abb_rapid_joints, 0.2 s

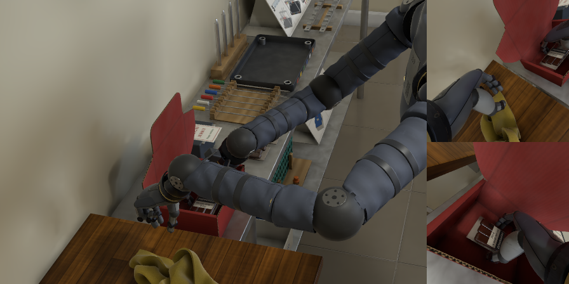R joints 45 -1 -61 66 4 -78 68, 609 39 23, 0 0 -100, 98 -19 0, 71, tips 15 4 125, 24 90 125, 6 90 126, -10 40 66, -21 39 59. L joints 70 52 -73 79 82 -52 -7, 650 289 168, 0 0 -100, -86 51 0, 23, tips 15 -28 124, 24 -65 126, 6 -65 125, -10 -40 67, -22 -39 60. Torso joints 743. Camera 293 1419 1182, 16 -81 -57, -99 -15 -7
T_ROB_R: MoveAbsJ [45.4,-1.4,-60.6,66.1,3.9,-77.6,67.5], vmax, fine, tool0;
T_ROB_R: g_MoveTo 70.8;
T_ROB_R: Set_thumb [15.0,3.9,124.6];
T_ROB_R: Set_index [23.7,89.7,125.4];
T_ROB_R: Set_middle [6.5,89.8,125.6];
T_ROB_R: Set_ring [-10.2,40.1,65.9];
T_ROB_R: Set_little [-21.3,39.4,59.4];
T_ROB_L: MoveAbsJ [70.1,51.5,-73.0,78.8,81.6,-51.9,-6.6], vmax, fine, tool0;
T_ROB_L: g_MoveTo 22.7;
T_ROB_L: Set_thumb [15.2,-27.6,124.4];
T_ROB_L: Set_index [23.7,-65.4,125.9];
T_ROB_L: Set_middle [5.9,-65.3,125.2];
T_ROB_L: Set_ring [-10.0,-40.1,66.5];
T_ROB_L: Set_little [-21.6,-39.4,59.9];
Set_torso [742.7];

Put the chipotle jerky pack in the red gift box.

T_ROB_R: MoveAbsJ [46.6,1.7,-59.5,73.8,6.9,-81.8,64.0], vmax, fine, tool0;
T_ROB_R: Set_thumb [15.0,4.0,124.1];
T_ROB_R: Set_index [23.7,90.4,125.4];
T_ROB_R: Set_middle [6.5,89.6,125.6];
T_ROB_R: Set_ring [-10.3,40.0,65.9];
T_ROB_R: Set_little [-21.3,39.1,58.7];
T_ROB_L: MoveAbsJ [70.1,51.5,-73.0,78.9,81.5,-51.9,-6.5], vmax, fine, tool0;
T_ROB_L: Set_thumb [15.3,-27.5,124.5];
T_ROB_L: Set_index [23.0,-65.7,125.5];
T_ROB_L: Set_middle [5.8,-65.4,125.2];
T_ROB_L: Set_ring [-9.9,-40.1,66.9];
T_ROB_L: Set_little [-21.1,-39.7,60.0];
